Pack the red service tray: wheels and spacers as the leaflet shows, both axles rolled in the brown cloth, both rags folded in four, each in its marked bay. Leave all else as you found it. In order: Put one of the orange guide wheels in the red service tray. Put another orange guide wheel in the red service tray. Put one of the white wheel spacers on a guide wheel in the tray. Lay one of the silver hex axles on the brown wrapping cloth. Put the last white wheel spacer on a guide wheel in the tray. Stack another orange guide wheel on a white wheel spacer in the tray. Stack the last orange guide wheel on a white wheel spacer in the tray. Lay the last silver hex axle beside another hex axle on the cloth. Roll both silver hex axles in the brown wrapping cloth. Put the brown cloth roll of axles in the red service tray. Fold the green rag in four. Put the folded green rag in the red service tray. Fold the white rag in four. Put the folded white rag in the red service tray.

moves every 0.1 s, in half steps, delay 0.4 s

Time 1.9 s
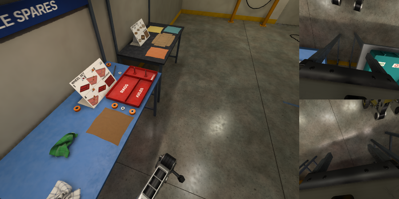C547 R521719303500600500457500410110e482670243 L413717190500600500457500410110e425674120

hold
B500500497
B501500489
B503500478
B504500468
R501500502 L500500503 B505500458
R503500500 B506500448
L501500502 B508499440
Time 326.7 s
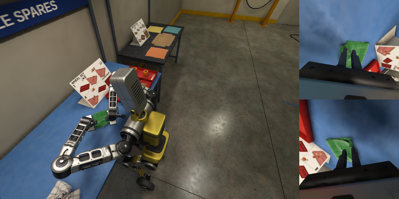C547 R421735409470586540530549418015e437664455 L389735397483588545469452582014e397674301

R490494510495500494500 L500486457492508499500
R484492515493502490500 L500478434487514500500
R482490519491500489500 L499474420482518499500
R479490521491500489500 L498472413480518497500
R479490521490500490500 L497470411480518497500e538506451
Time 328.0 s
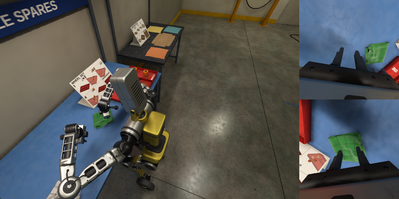C547 R412731418486595527536530412042e442668471 L388723360495597523493477597034e413679279

R472504526490500497500 L502504408489516499500
R474506528490500497500 L502504408488516501500
R475506530490500497500 L504502406488516501500
R475506527489500496500 L503504409489516499500
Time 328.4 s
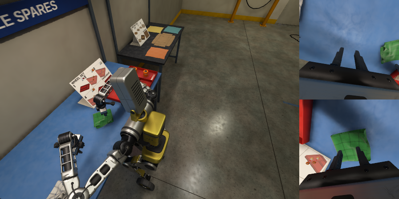C547 R407730423492598520538521410042e444671476 L389722340498599514507486599034e422688270

R479506521 L502506428492514499500
R485504517496500498500 L501506449493510500500e525508490
R487504513496500498500 L501506459493506500500e525494490
R489504511496500498500 L501506462493506500500e525492490
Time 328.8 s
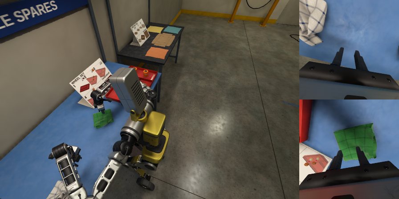C547 R401732429495599512539513409042e446675481 L390722320499600507519493598034e432698264

R487504515494500499500 L499512453494508499500e528500491
R480504523492500496500 L501524436497508500500e549504488
R477506523492500496500 L502528433500508500500e556500487
R482506519493500498500 L500526447500506500500e544492491
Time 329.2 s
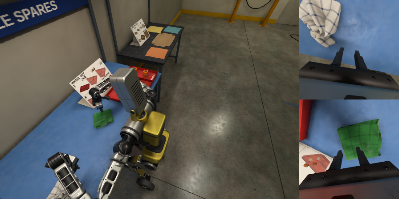C547 R397733433497600507539508408042e446677483 L391724307500600502527498596034e438701262

R490504513 L500518467e525492496
L500508487
R498500501500500500500 L500502497
hold
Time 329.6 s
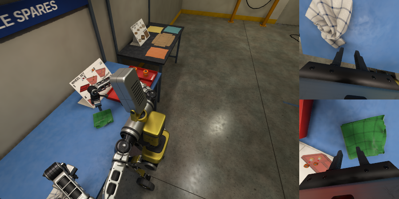C547 R393734437500600502539502408042e447679484 L391728294500600501533499594034e448701260

L500500500
hold
hold
R500500497
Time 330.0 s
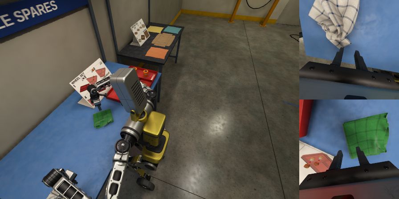C547 R392734439500600500539500408042e447680485 L391730290500600500534499594034e451700259

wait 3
R500506500 L500510500500498500500
R500516500499500498500 L500522500498496501500
R500526500 L500534500498492501500e518490497
R500532503497502500500 L500540500498488501500e520488497
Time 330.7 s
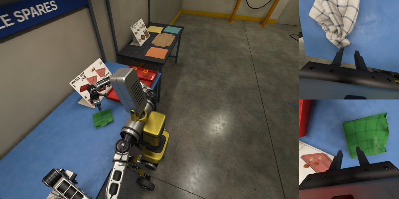C547 R392734439500600500539500408042e447680485 L391730290500600500534500594034e451700259

R500534500 L502542499498488501500
R500534500497500500500 L500544500500488500500
R498534501497500500500 L500544500500488500500
R498534501497500500500 L500542500498488501500
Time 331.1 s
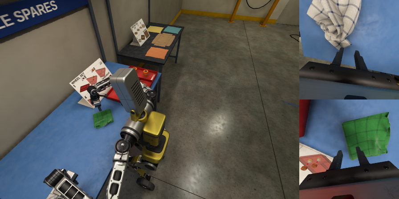C547 R391737439501600500539499408042e447682485 L391735290500600500531500595034e453699259

R500526500497500500500 L500534500498492501500
R500518500 L500522500500494500500
L500510500
R501502502
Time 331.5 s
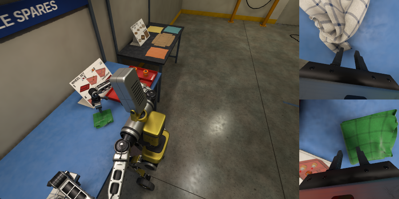C547 R391745439501600498539497408042e446686486 L391745290500600499522501598034e456698259

hold
R500500500 L500500500
hold
R500502500 L500502500
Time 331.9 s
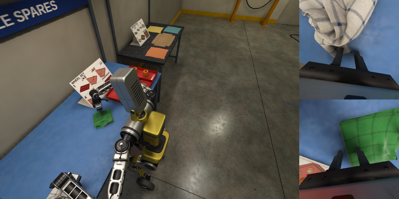C547 R391749439501600496539496408042e446688486 L391750290500600498517502599034e456698259

R500504500 L500504500
R500506500 L500504500
R500506500 L500504500
R500506500 L500506500
R499506498
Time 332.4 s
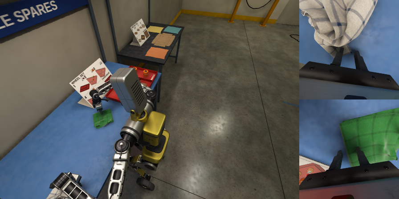C547 R391749439501600496539496408042e447688487 L391750290500600498517502599034e456698259

R499506498 L500504500
R500506500 L500506500500500500500
R500506500
hold
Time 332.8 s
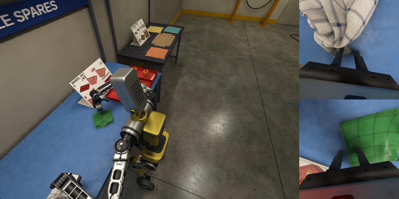C547 R391750439501600496539496408042e446689487 L391751290499600498517502599034e456698259

hold
hold
R502504499502500499497 L502504499502500499497
R502504496 L500504497502500499496
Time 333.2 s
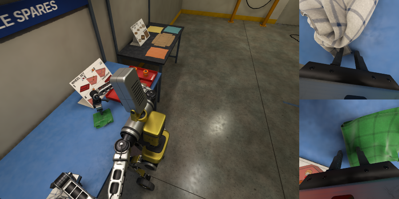C547 R391751439501600496538496408042e446689487 L391751290499600498517502599034e456697259

R504504495500500500497 L499504496
R504504495 L499504496500500500497
R502504493500500500497 L500506493
R504504492 L500504493502500499497
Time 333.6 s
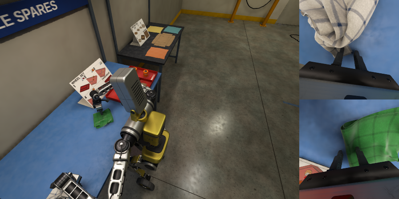C547 R391751439502600496538496408039e446689486 L391751290499600498517502599030e456698259

R504504492502500499497 L500504493
R504504492 L500506493500500497497
R504504492500500500497 L500506493
R503504490 L498506494500500500497
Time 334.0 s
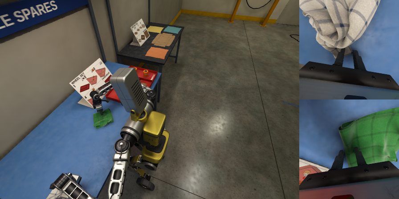C547 R392751438501600496538496408034e446689486 L391751289498600498517503598024e457697259

R502506493500500500497 L500504493
L500504497500500500497
R500506497502500499497 L499506498
L500506500502500499497
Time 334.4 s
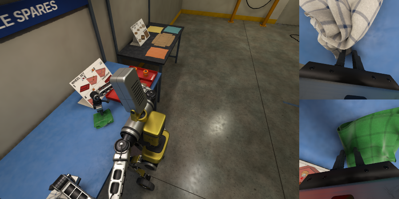C547 R393751436501600496538496408027e446689486 L391751288499600498517502598018e457697259

R500508500500498500497
R500506500 L501506502500500497497
hold
R500506500502500499497 L500506500502500499497
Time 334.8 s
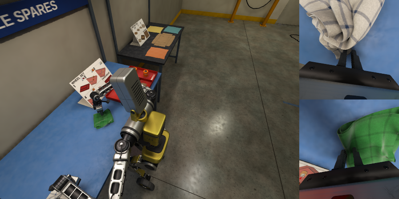C547 R393751435501600496538496408023e445689486 L390751287498600498517503598012e457697259

hold
hold
hold
R502506499500500500491
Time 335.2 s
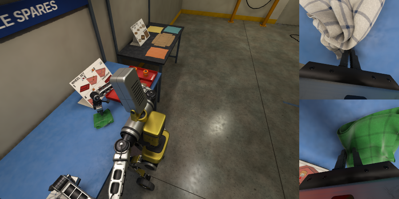C547 R393751435501600496539496408019e446689486 L391751287499600498517503598001e457697259

R502506499500500500491
R499504498499500498495
R499504498499500498495
hold
hold
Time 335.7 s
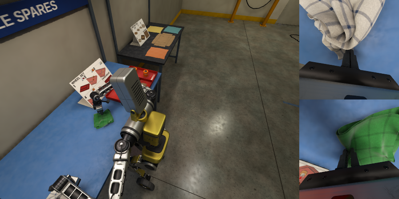C547 R393751436501600496539496408010e446689486 L391751287499600498517502598001e457697259

hold
R500494497503500500500 L501502502
R502484496 L502496503
R502470493 L504488505
R504458495503500500500 L505482506
R502454493 L505480506502500499500
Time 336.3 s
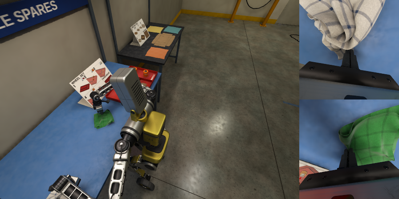C547 R393751435502600496539495408003e446689486 L391751287499600498517502598001e457697259

R502456493503500500500 L505480506
R502456493504500502500 L505480506
R504458495 L504482505502498499500
R502466496 L502486503
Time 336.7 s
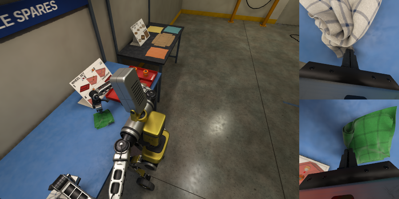C547 R393745434501600498539497408003e445686485 L391749288499600498517502598000e457697259

R502478496 L501490504
R500490497
hold
hold
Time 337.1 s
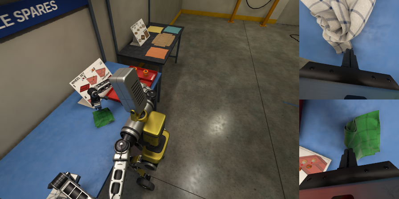C547 R394735433500600500539500408003e445681483 L392744289500600499517501599000e457697259

hold
hold
R500500500501500502500
R500494500 L500500500500502500535
R503482500500504500500 L500504500
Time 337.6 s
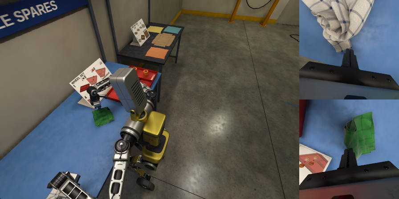C547 R394732432500600500539500408003e445680483 L392743290500600500516500599000e457697259

R504470499500506500500 L499506498500502500500
R504460499500508500500 L499508498497504500500
R508454501500510500500 L499510498497506500500
R509456505500510500500 L498510501498506501500
R509458508500514500500 L498510501497506502500
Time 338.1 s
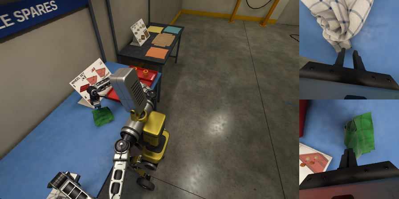C547 R394730432500600500538500408003e446679483 L392743290500600500517500598036e457697259

R509462511500520500500e514474502 L500510500
R510464513500524500500 L499510498497504500500
R509464515500526500500 L497510500497506500500
R511466517500528500500 L497510500498506501500
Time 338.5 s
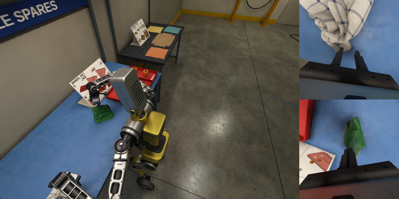C547 R396721433500600500532501405003e447675483 L392745290500600498521502598036e457697259

R512468519500528500500 L498510501498506501500
R512474519500524500500 L500508500498504501500
R507480515500518500500 L497506500498502501500
R505490509500510500500 L499504498
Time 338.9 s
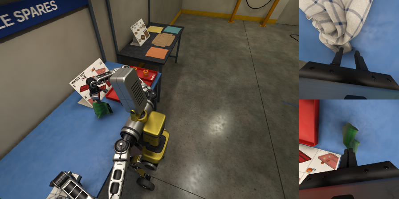C547 R398713436500600500515501401003e450670484 L392747289500600496525504597036e456697259

R502496503 L500502500500502500500
hold
hold
hold
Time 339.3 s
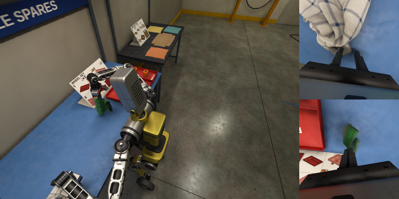C547 R400707439499600500497500400003e454667485 L391749290498600495528505596036e456697259

hold
hold
hold
hold
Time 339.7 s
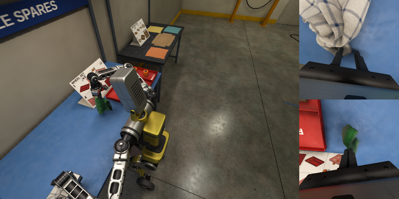C547 R400706440499600500495500400003e454667486 L391749290498600495529505596036e456697259

hold
hold
hold
hold
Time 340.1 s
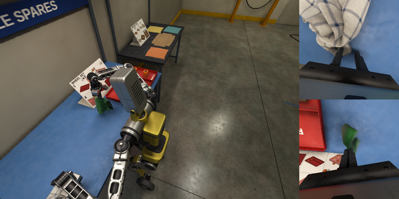C547 R400706440499600501496500400003e454667486 L391749290498600495529505596036e456697259

hold
hold
hold
hold
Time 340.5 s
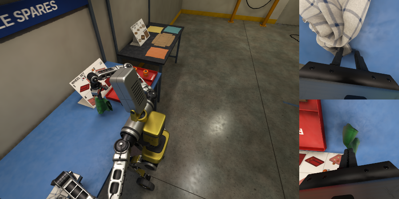C547 R400707440499600501496500400003e454667486 L391749289498600495529505596036e456697259

hold
hold
hold
hold
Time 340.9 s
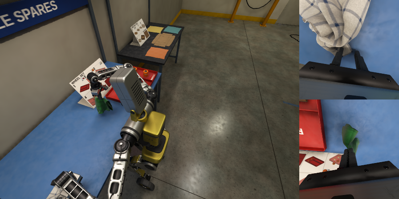C547 R400707440499600501496500400003e454667486 L391749289498600495529505596036e456697259

hold
hold
hold
hold
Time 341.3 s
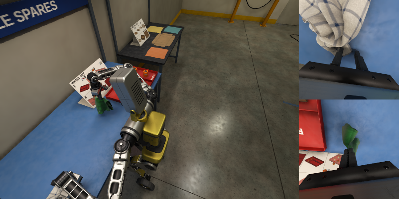C547 R400707440499600501496500400003e454667486 L391749289498600495529505596036e456697259

hold
hold
hold
hold
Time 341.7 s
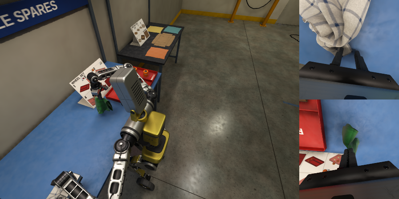C547 R400707440499600501496500400003e454667486 L391749290498600495529505596036e456697259

hold
hold
hold
L500504500
L500508500
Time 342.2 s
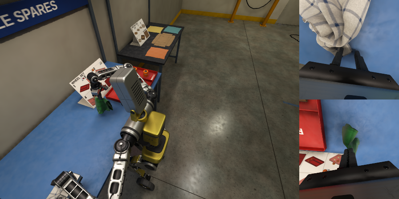C547 R400707440499600501496500400003e454667486 L391749290498600495529505596036e456697259

L500510500
L500506500
hold
L500502500
L500504500
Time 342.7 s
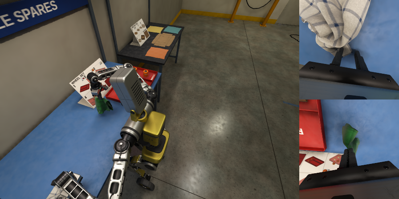C547 R400707440499600500496500400003e454667486 L391750290498600495529505596036e456696259

hold
hold
hold
L500504497499500498497
